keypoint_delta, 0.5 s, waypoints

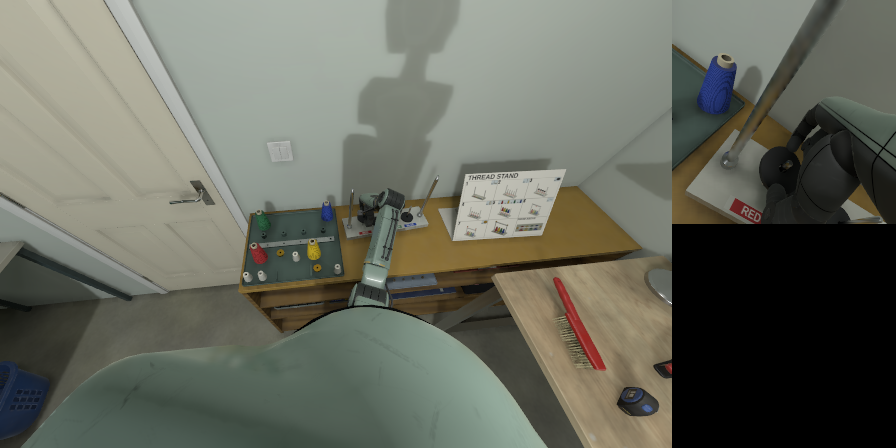R 125 782 614, -7 100 -2, -20 0 98, 31, tips 22 22 133, 22 89 132, 8 54 76, -13 52 68. Base. Head 24 54. Camera 865, 0 81 59, 100 0 0

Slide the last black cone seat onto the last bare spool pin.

R500549499497501516503500486t501510497i501492498m500500500r500500500 B500500500
